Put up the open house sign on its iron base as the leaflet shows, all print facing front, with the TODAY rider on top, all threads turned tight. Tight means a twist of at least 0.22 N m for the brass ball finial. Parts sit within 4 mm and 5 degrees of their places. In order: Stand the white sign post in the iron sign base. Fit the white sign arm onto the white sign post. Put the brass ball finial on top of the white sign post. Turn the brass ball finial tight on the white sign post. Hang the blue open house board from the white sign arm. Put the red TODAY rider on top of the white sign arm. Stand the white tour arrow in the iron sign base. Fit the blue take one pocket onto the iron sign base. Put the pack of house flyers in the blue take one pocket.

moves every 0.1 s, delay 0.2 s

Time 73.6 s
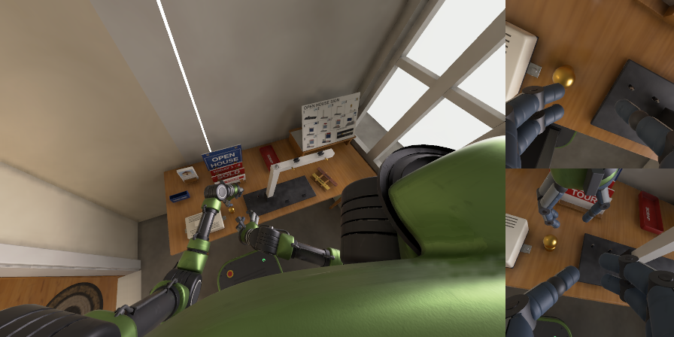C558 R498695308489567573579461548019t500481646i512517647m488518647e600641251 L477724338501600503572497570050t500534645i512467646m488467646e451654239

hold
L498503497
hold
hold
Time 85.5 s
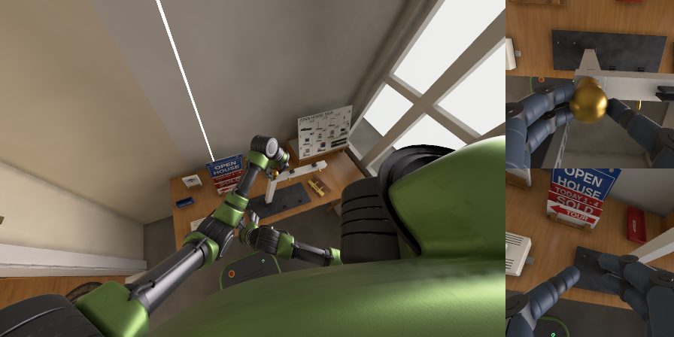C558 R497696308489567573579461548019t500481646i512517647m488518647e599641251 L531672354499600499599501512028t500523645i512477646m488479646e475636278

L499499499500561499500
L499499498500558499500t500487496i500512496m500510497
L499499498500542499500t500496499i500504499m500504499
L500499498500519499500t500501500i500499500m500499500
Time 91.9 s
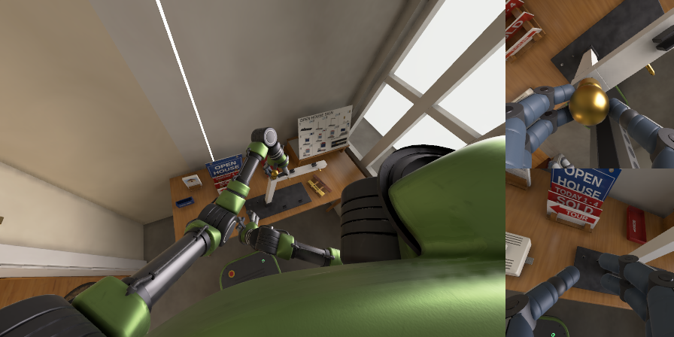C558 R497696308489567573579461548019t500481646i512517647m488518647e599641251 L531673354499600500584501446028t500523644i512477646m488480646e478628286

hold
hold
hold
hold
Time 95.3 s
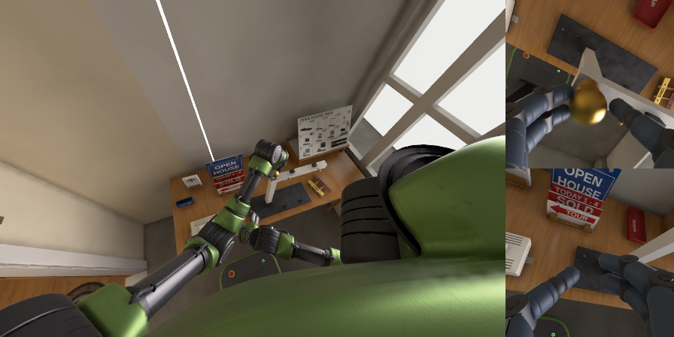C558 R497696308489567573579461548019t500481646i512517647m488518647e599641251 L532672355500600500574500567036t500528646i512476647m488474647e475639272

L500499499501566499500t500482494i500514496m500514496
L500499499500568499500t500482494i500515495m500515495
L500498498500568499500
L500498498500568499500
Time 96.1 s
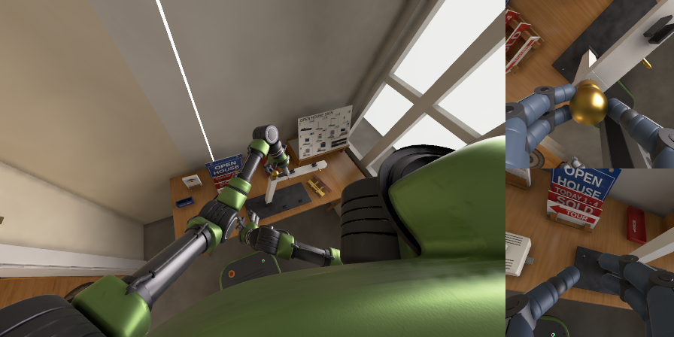C558 R497696308489567573579461548019t500481646i512517647m488518647e599641251 L531672354499600500577501437029t500524644i512477646m488477646e480625289

L499499498500459500500t500502500i500498500m500498500
L499499498500441500500
L499499499500434499500t500501500
L500499499501433499500
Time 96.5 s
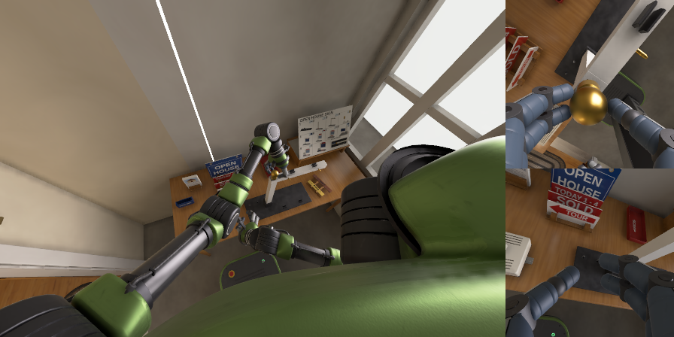C558 R497696308489567573579461548019t500481646i512517647m488518647e599641251 L531672354499600500587500450034t500526644i512475647m488475646e477629285

L500499499501432499500
L500499499500432500500
L500499499501436499500t500498501i500504500m500504500
L501499499501454499500t500502501i500505500
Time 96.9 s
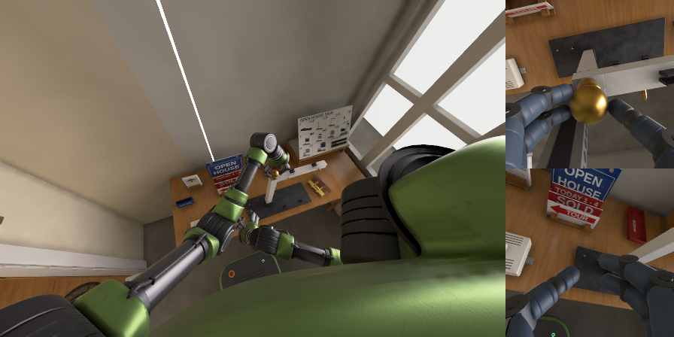C558 R497696308489567573579461548019t500481646i512517647m488518647e599641251 L531672354499600499596501526035t500527644i512475647m488475646e475638275

L500499499501479499500t500501501i500501500m500501500
L500499498500513500500t500494499i500504499m500504499
L500499498500541500500t500486496i500510497m500509497
L500499498500558500500t500481493i500514495m500513495
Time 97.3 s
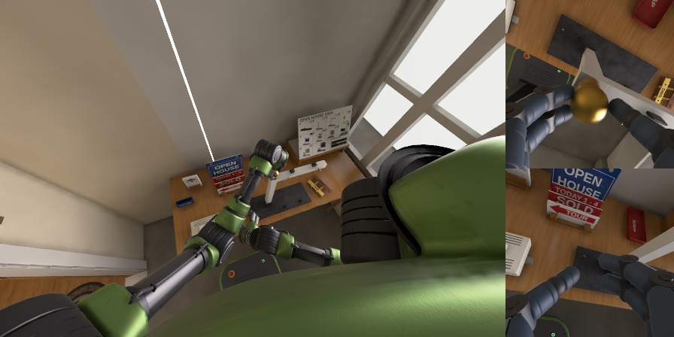C558 R497696308489567573579461548019t500481646i512517647m488518647e599641251 L532672355500600500574500567034t500528645i512476647m488476647e475639272

L500499499500565499500t500486495i500513496m500510497
L500499498500568499500t500486495i500514496m500511497
L500499498500569499500t500485495i500515495m500512496
L500498498500569499500
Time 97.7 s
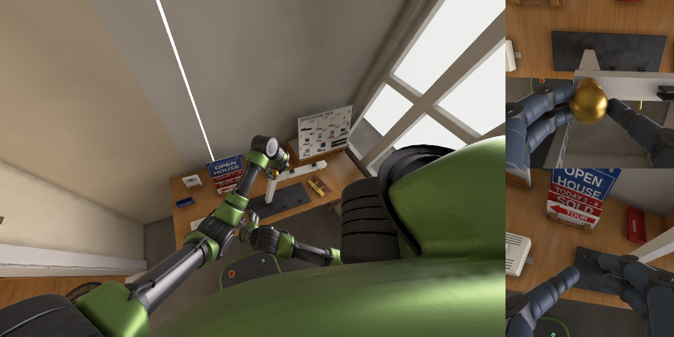C558 R497696308489567573579461548019t500481646i512517647m488518647e599641251 L532672354499600500600501509029t500524644i512477646m488479646e475634279

L500498498499565499500t500489496i500511496m500509497
L500498498499547499500t500496499i500504499m500503499
L500498498499522499500t500501500i500499500m500499500
L500498498500488500500t500502500i500498500m500498500
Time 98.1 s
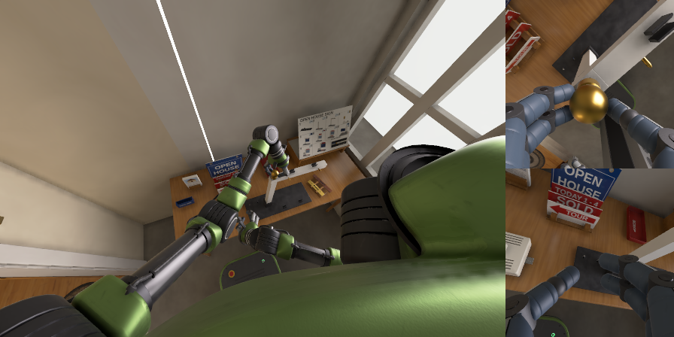C558 R497696308489567573579461548019t500481646i512517647m488518647e600641251 L532672354499600500577501437029t500524644i512477646m488478646e480625289

L500499499500459500500t500503500i500498500m500498500
L500499498500441500500
L500499498500434500500
L500499498500432500500t500499500
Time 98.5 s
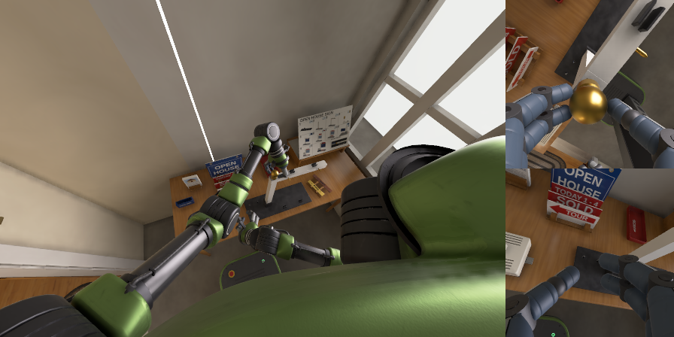C558 R497696308489567573579461548019t500481646i512517647m488518647e599641251 L532672354499600500586500450035t500526644i512474647m488475646e477629285

L500499499501432499500t500499500
L500499499501432499500t500500501i500499500m500498500
L500499499501436499500t500498501i500504500m500503501
L500499499501454499500t500497501i500505500
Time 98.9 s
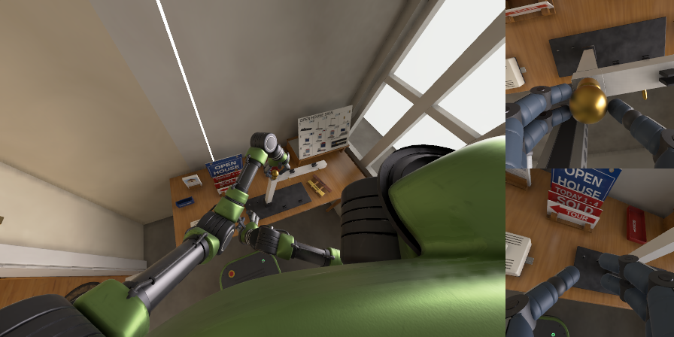C558 R497696308489567573579461548019t500481646i512517647m488518647e599641251 L532672354499600499596501526035t500526644i512474647m488475646e475638275

L500499499501478499500t500496500i500505500
L500499499500513500500t500497499i500502499m500502499
L499500498500541500500t500490496i500508497m500507497
L499500498500559500500t500484494i500514496m500512496
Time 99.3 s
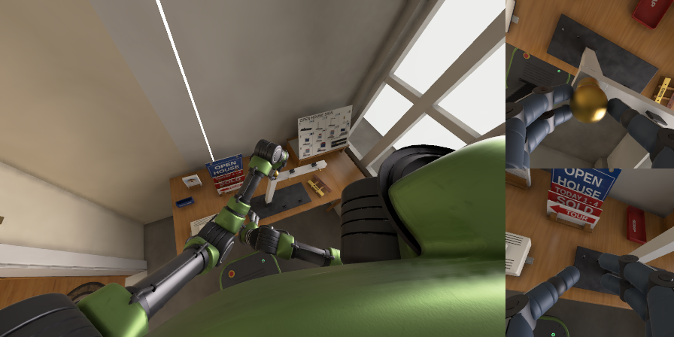C558 R497696308489567573579461548019t500481646i512517647m488518647e599641251 L532672355500600500574500567032t500525646i512476647m488476647e475639272

L500499498501566499500t500483494i500515496m500513496
L500499498500568499500t500483494i500516495m500514496
L500499498500568499500t500483494
L500499498500568499500m500513496
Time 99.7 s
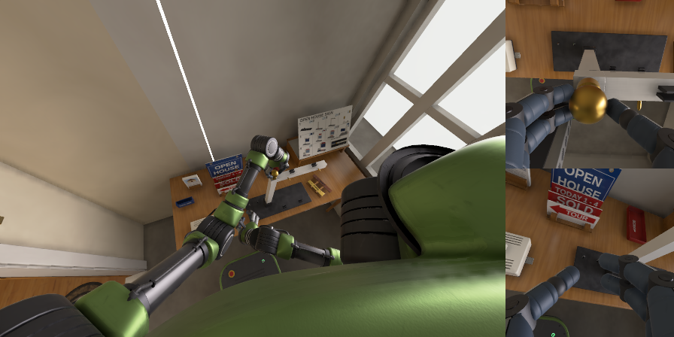C558 R497696308489567573579461548019t500481646i512517647m488518647e599641251 L532672354499600500600501509029t500523644i512477646m488478646e475635279

L500499498500565499500
L500498498499546499500
L500498498499525499500
hold
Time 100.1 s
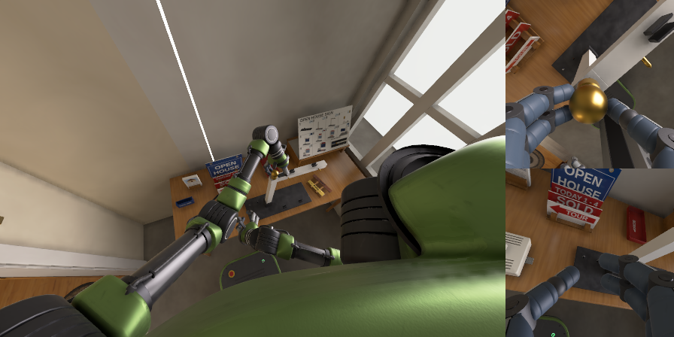C558 R497696308489567573579461548019t500481646i512517647m488518647e599641251 L531672354500600500577501437029t500523644i512477646m488478646e480625289

hold
hold
hold
Lt500491498i500508498m500507498
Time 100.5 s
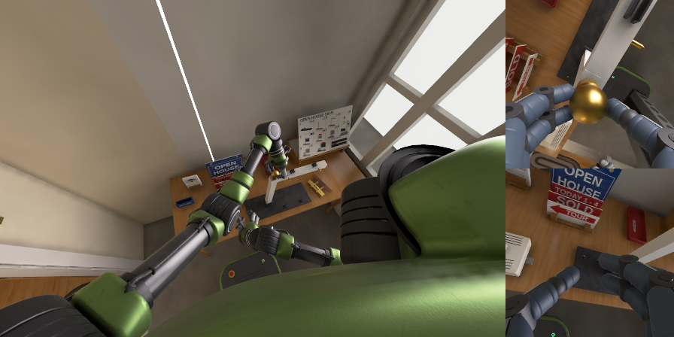C558 R497696308489567573579461548019t500481646i512517647m488518647e600641251 L532672353500600499568499427029t500523644i512477646m488478646e480624290

L500499499500497500500t500501500i500501500m500501500
L500499500501478500500t500501500i500499500m500499500
L500499500501457500500t500502500i500497500m500497500
L500500499500441500500t500502500
L500499498500435500500
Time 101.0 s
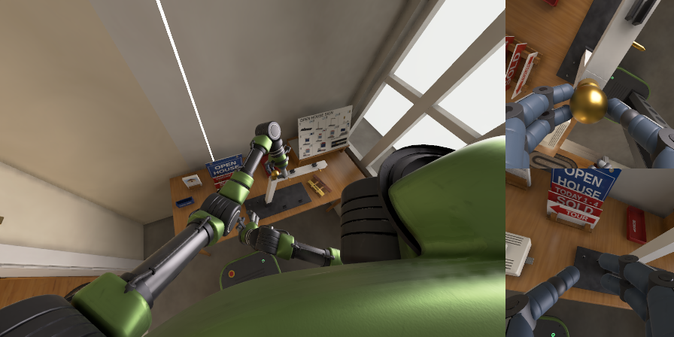C558 R497696308489567573579461548019t500481646i512517647m488518647e599641251 L532672354500600500577500436032t500525645i512476647m488476646e479627287

L499499498500432500500
L499499498500432499500i500499500m500499500
L500499499501432499500
L500499499501436499500t500498501i500505500m500504500
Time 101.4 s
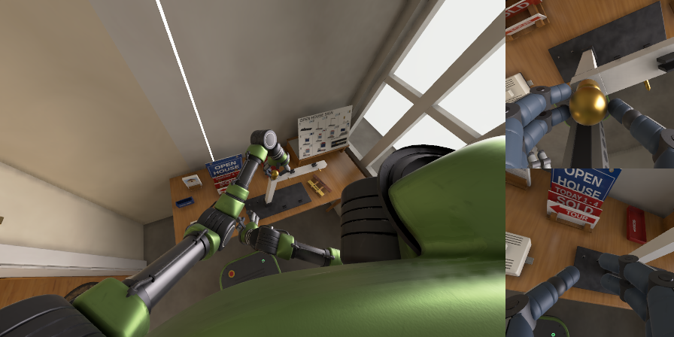C558 R497696308489567573579461548019t500481646i512517647m488518647e599641251 L532672354499600499600501507036t500527645i512473647m488474646e475636277

L501499499501454499500t500497501
L500499499501478499500t500496501i500505500
L500499498500513500500t500497499i500502499m500501500
L499500498500541500500t500490496i500508497m500507498
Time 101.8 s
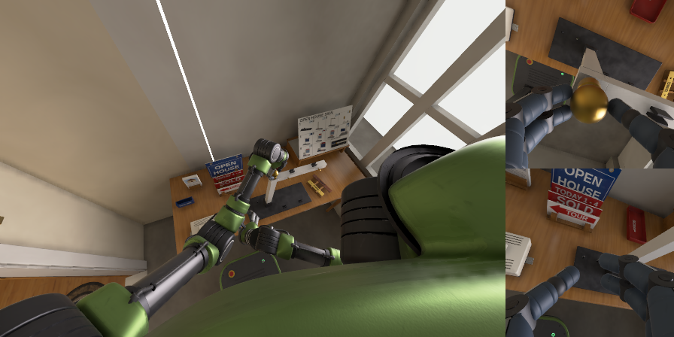C558 R497696308489567573579461548019t500481646i512517647m488518647e599641251 L532672354500600499575500566033t500526646i512476647m488477646e475640272

L499500498500559500500t500484493i500514495m500512496
L500499499500566499500t500483493i500515495m500513495
L500499498500568499500t500483494i500516495m500514496
L500498498500568499500
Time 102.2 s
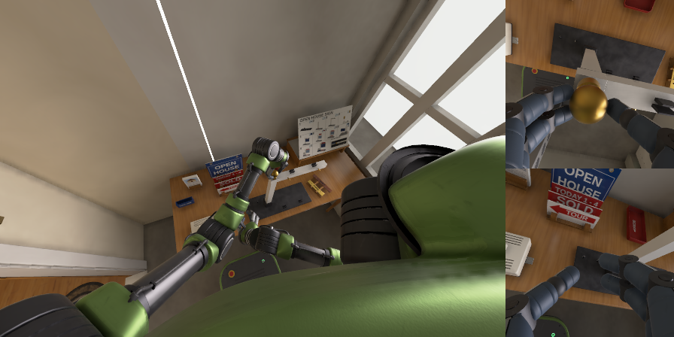C558 R497696308489567573579461548019t500481646i512517647m488518647e599641251 L531672354499600499596501528029t500523644i512476646m488478646e475636277

L500498498500568499500
L500498498500565499500t500487496i500512497m500510497
L500498498499547498500t500496499i500504499m500504499
L500498498499522499500t500501500i500499500m500499500
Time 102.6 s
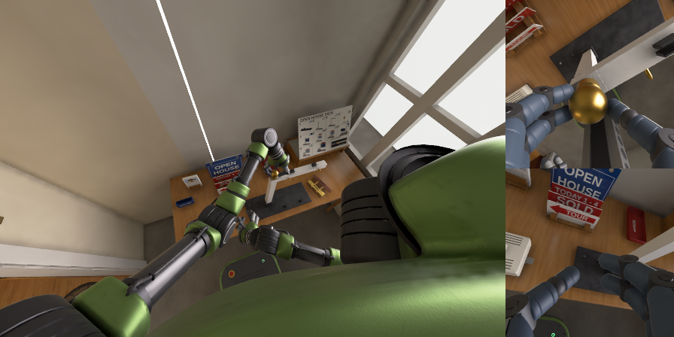C558 R497696308489567573579461548019t500481646i512517647m488518647e599641251 L531672354499600500587501451029t500523644i512476646m488478646e479627287

L500498499500487500500t500502500i500498500m500498500
L500499499500459500500t500502500i500498500m500498500
L500499499500441500500
L500499498500434500500t500501500
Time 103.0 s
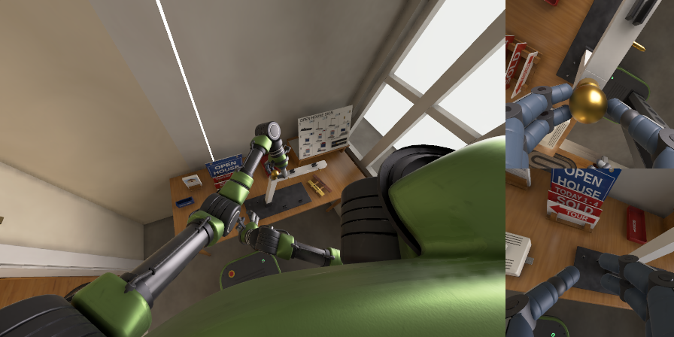C558 R497696308489567573579461548019t500481646i512517647m488518647e599641251 L532672354500600500577500436033t500525644i512474647m488475646e479627287

L500499499501432500500
L500499499501432499500m500499500
L500499499501432499500t500501500i500499500
L500499499501436499500t500498501i500504500m500503500
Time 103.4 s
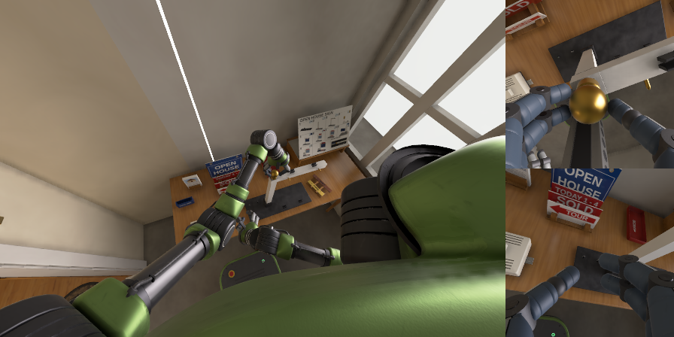C558 R497696308489567573579461548019t500481646i512517647m488518647e599641251 L532672354499600499600501507035t500526644i512473647m488475646e475636277

L500499499501454499500i500505500m500504500
L500499499501479499500t500497501i500505500
L500499498500513500500t500498500i500502500m500501500
L500500498500541500500t500491497i500507498m500507498
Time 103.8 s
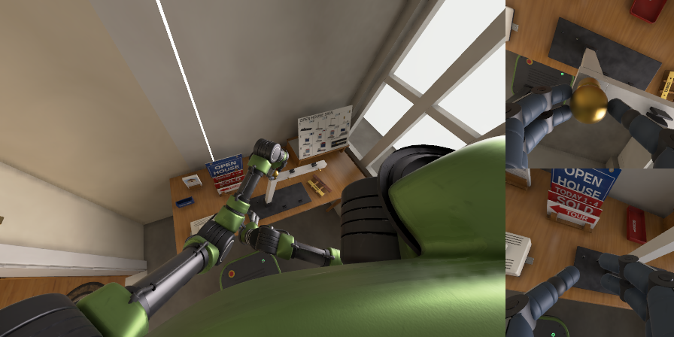C558 R497696308489567573579461548019t500481646i512517647m488518647e599641251 L532672355500600500575500567033t500526645i512476647m488476646e475640272

L499500498500558500500t500484494i500513496m500512496
L500499498500566499500t500482493i500515495m500513496
L500499498500568499500t500482494i500516495m500514496
L500499498500569499500
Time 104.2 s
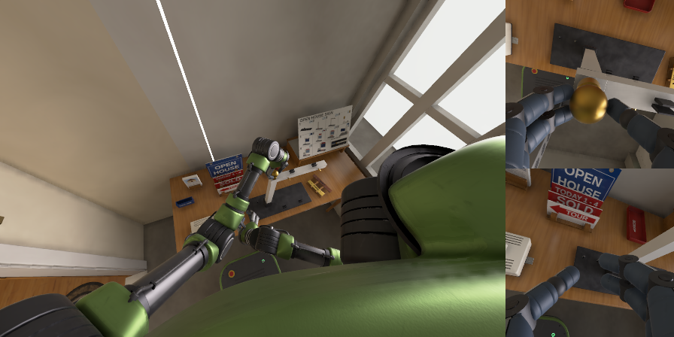C558 R497696308489567573579461548019t500481646i512517647m488518647e599641251 L532672354499600499596501528029t500523644i512476647m488478646e475636277

L500499498500569499500
L500498498500565499500t500487496i500512496m500511497
L500498498499546499500t500496499i500504499m500504499
L500498498499521499500t500501500i500499500m500499500
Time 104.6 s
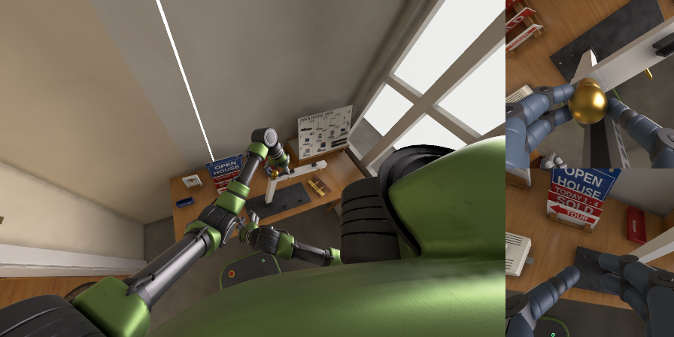C558 R497696308489567573579461548019t500481646i512517647m488518647e599641251 L532672354499600500587501451029t500523644i512476647m488478646e479627287

L500499499500487500500t500502500i500498500m500498500
L500499499500459500500t500503500i500498500m500497500
L500499499500442500500
L500499499500435500500
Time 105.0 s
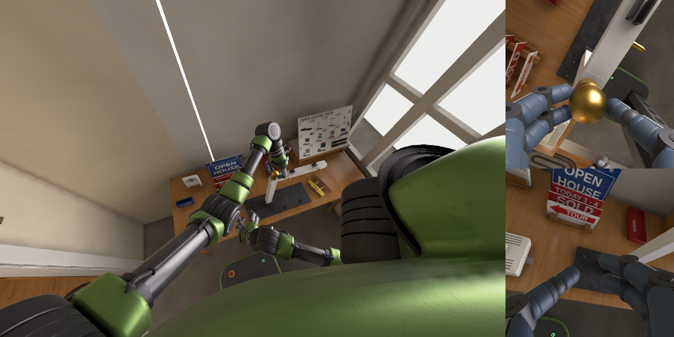C558 R497696308489567573579461548019t500481646i512517647m488518647e599641251 L532672354500600500577500436033t500525645i512474647m488475646e479627287

L500499499501432500500i500499500
L500499499501432499500t500501500m500499500
L500499499501432499500t500502501
L500499499501436499500t500498501i500505500m500503501
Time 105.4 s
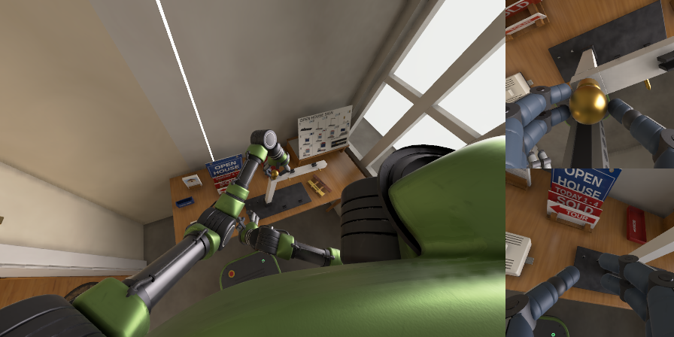C558 R497696308489567573579461548019t500481646i512517647m488518647e599641251 L532672354499600499600501506036t500527645i512473647m488474646e475636277

L500499499501454499500t500497501m500504501
L500499499501478499500t500495500i500506500m500505500
L500499498501512500500t500499500i500501500m500501500
L500500498500541500500t500493498i500507498m500506498
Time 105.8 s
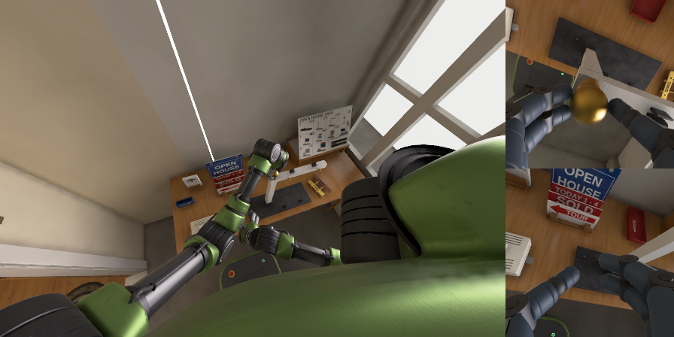C558 R497696308489567573579461548019t500481646i512517647m488518647e599641251 L532672355500600499575500566033t500526646i512476647m488476647e475640272

L499500498500559500500t500486495i500512496m500511496
L500499498500566499500t500483494i500515495m500513496
L500499498500568499500
L500498498500569499500t500482494i500516495m500513496
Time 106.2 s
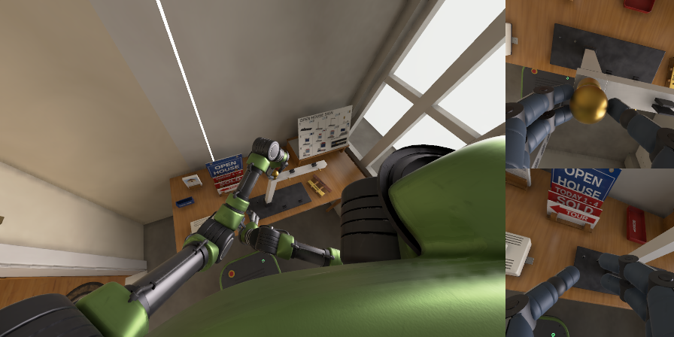C558 R497696308489567573579461548019t500481646i512517647m488518647e599641251 L532673354499600500596501528030t500524645i512476647m488478646e475636277

L500498498500569499500
L500498498500565499500
L500498498499546499500
L500498498499525499500
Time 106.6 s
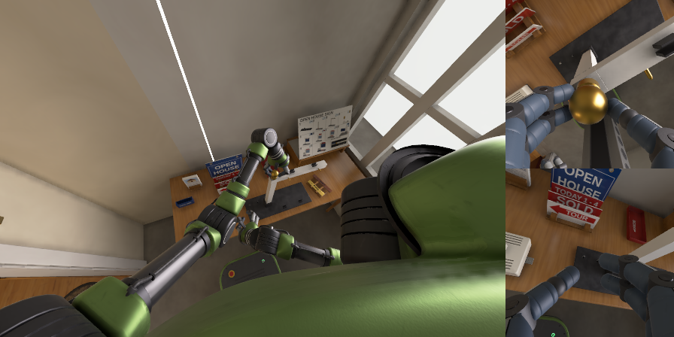C558 R497696308489567573579461548019t500481646i512517647m488518647e599641251 L532673354499600500587501451029t500523645i512476647m488478646e479627287

hold
hold
hold
hold
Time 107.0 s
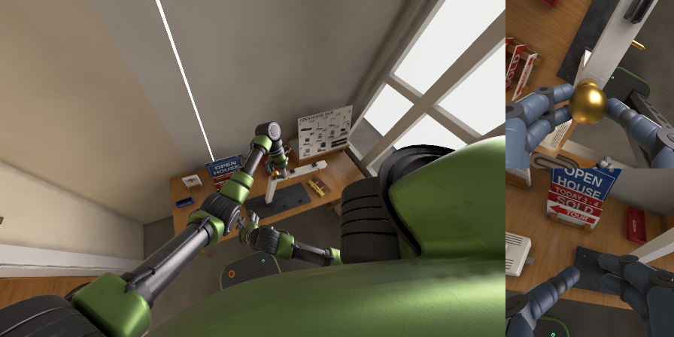C558 R497696308489567573579461548019t500481646i512517647m488518647e599641251 L531673353501600499568499426029t500523645i512476647m488478646e480624290

Lt500492498i500509498m500507499
L500498499501496500500t500500499i500501500m500501500
L500498499501478500500t500501500i500499500m500499500
L500499499500457500500t500502500i500497500m500498500
L500500499500441500500t500503500m500497499
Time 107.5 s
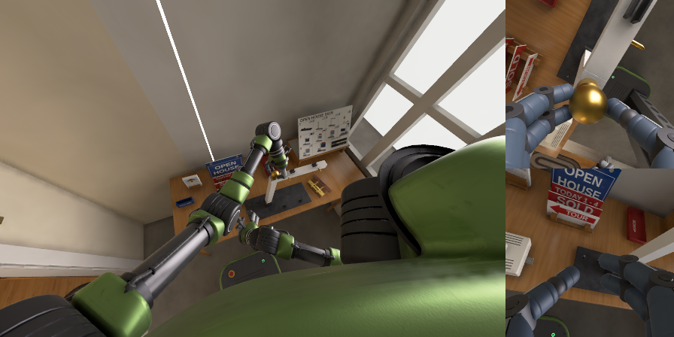C558 R497696308489567573579461548019t500481646i512517647m488518647e600641251 L532672354500600500570500428031t500524645i512476647m488477647e480625289

L499500499500434500500i500497500
L499499498500432500500
L500499498500432499500m500499500
L500499499501432499500t500501501
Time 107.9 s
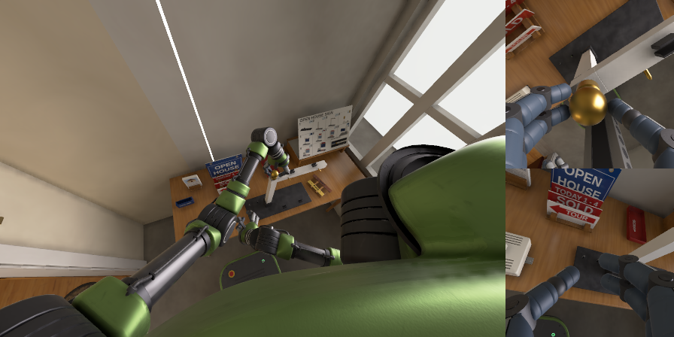C558 R497696308489567573579461548019t500481646i512517647m488518647e599641251 L532672354499600500599501487037t500527645i512473647m488474646e476634280

L500499499501436499500t500498501i500505500m500503501
L500498499501454499500t500496501i500506500m500504501
L500499499501479499500t500495500i500506499
L500499499500513500500t500499500i500502500m500501500
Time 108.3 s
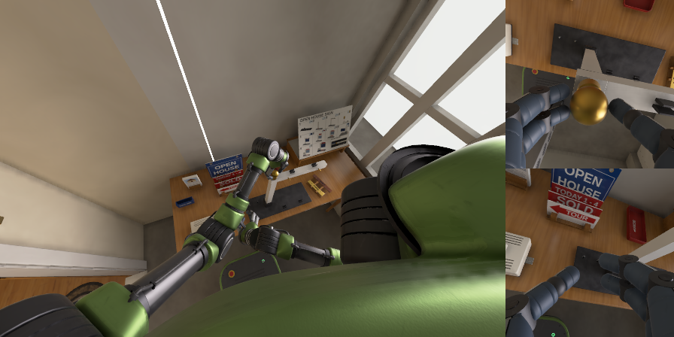C558 R497696308489567573579461548019t500481646i512517647m488518647e599641251 L531672354500600499580501559036t500527646i512474647m488474647e475639272

L500500498500541500500t500494498i500506498m500505498
L500500498500558500500t500487495i500511496m500510496
L500499498500566499500t500484494i500514495m500512496
L500499498500568499500t500486495i500512496m500510497
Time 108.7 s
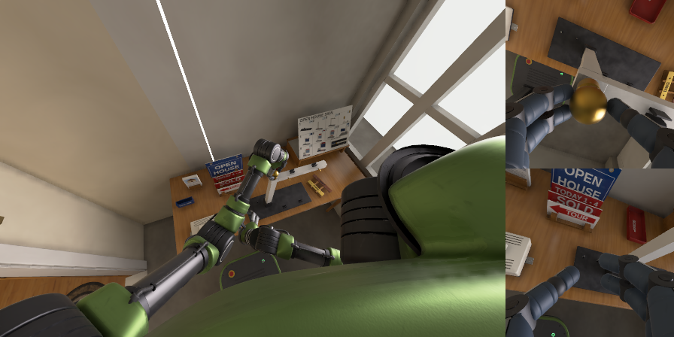C558 R497696308489567573579461548019t500481646i512517647m488518647e599641251 L532673354499600499589501546031t500525645i512476647m488477646e475638275

L500498498500569499500t500484495i500514496m500512497
L499498498500569499500t500485495i500513496m500511497
L499498498500565499500t500488496i500511497m500509498
L500498498499546498500t500496499i500504499m500503499
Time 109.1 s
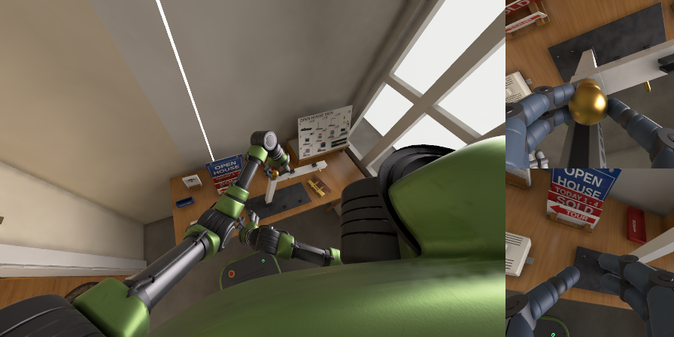C558 R497696308489567573579461548019t500481646i512517647m488518647e599641251 L532673354499600500595501469029t500523645i512477646m488478646e477630284

L500498498499521499500t500501500i500499500m500499500
L500498499500487500500t500502500i500498500m500498500
L500499499501460500500t500503500i500497500m500497500
L500499499500442500500
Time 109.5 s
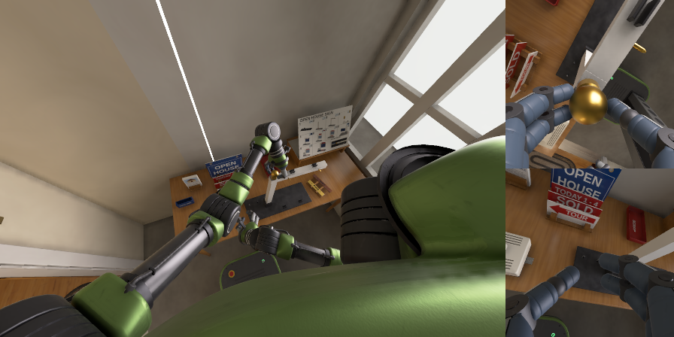C558 R497696308489567573579461548019t500481646i512517647m488518647e599641251 L531672354500600499571499429032t500525645i512475647m488476646e480625289

L499499498500434500500
L500499498500432499500
L500499499501432499500t500501500m500499500
L500499499501432499500
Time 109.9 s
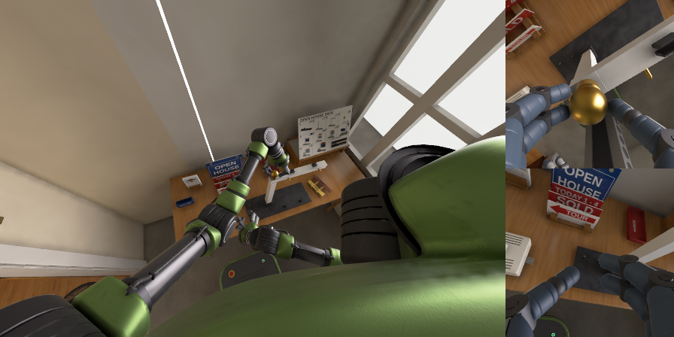C558 R497696308489567573579461548019t500481646i512517647m488518647e599641251 L531673354499600499599501486037t500527645i512473647m488474646e476634280

L500498499501436499500t500497501i500505500m500503501
L501498499501454499500m500504501
L500499499501478499500t500496500i500505500m500505500
L500500498500512500500t500496499i500503499m500503499
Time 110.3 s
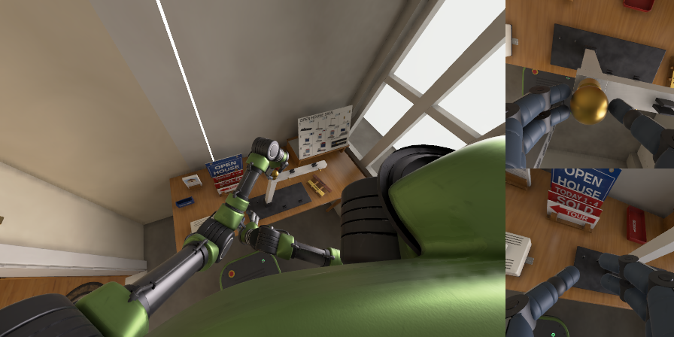C558 R497696308489567573579461548019t500481646i512517647m488518647e599641251 L531673354500600499581501559035t500527645i512475647m488474647e475639272

L499500498500541500500t500488496i500510497m500509497
L499500498500559500500t500481493i500516495m500514495
L500499499500566499500t500482493
L500499498500568499500t500482493i500517495m500514496
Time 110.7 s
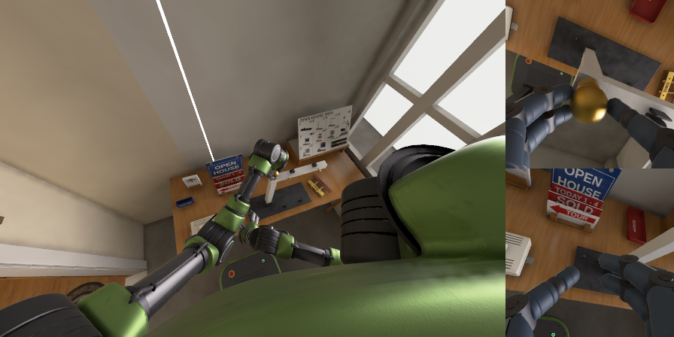C558 R497696308489567573579461548019t500481646i512517647m488518647e599641251 L532673354499600499589501546030t500524645i512476647m488477646e475638275

L500499498500569499500
L500499498500569499500
L500498498500565499500t500487496i500513496m500510497
L500498498499546499500t500496499i500504499m500504499
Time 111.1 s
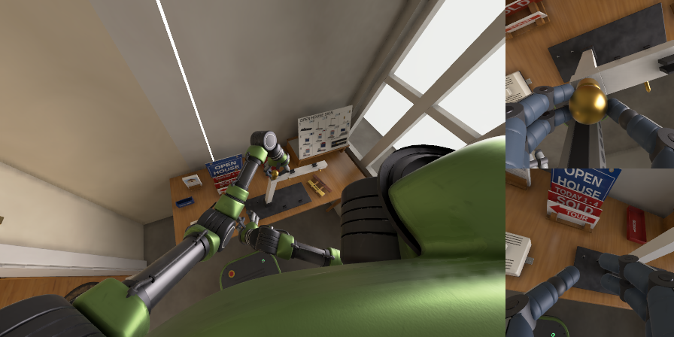C558 R497696308489567573579461548019t500481646i512517647m488518647e599641251 L532673354499600500595501469029t500523644i512477647m488478646e477630285

L500498498499522499500t500501500i500499500m500499500
L500499499500487499500t500502500i500498500m500498500
L500499499501459500500t500503500i500497500m500497500
L500499499500441500500
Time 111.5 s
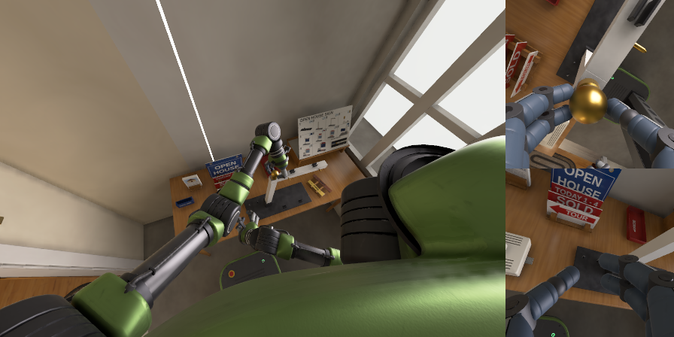C558 R497696308489567573579461548019t500481646i512517647m488518647e599641251 L532672354500600499570500429032t500524645i512475647m488476646e480624289

L500499498500435500500
L500499499500433499500m500499500
L500499499501432499500t500501500m500499500
L499499499501432499500t500501501m500499500
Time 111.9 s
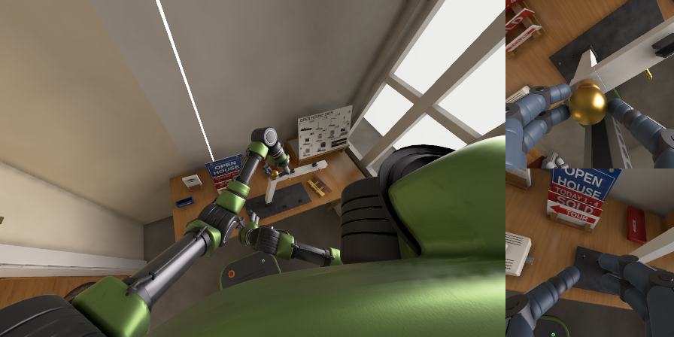C558 R497696308489567573579461548019t500481646i512517647m488518647e599641251 L532673354499600499599501486037t500527645i512473647m488474646e476634280

L500499499501435499500t500498501i500505500m500504500
L500498499501454499500t500496501
L500499499501479499500t500495500i500505500m500504500
L500499498500513500500t500499499i500501499m500499500
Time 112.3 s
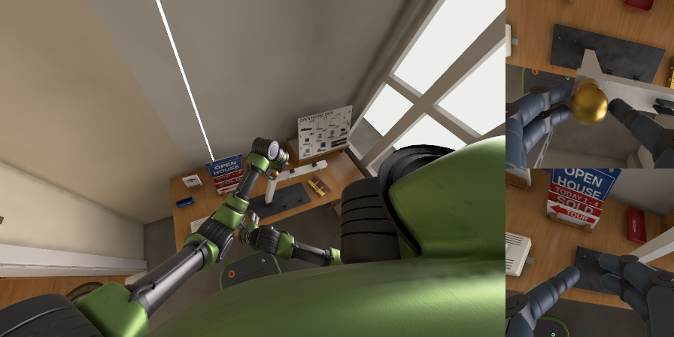C558 R497696308489567573579461548019t500481646i512517647m488518647e599641251 L531673354500600499580501559035t500527646i512474647m488475646e475639272

L499500498500541500500t500490496i500509497m500507498
L499500498500558500500t500482493i500515495m500514496
L500499498500566499500t500478491i500518494m500518494
L500499498500568499500t500481493i500517495m500515495
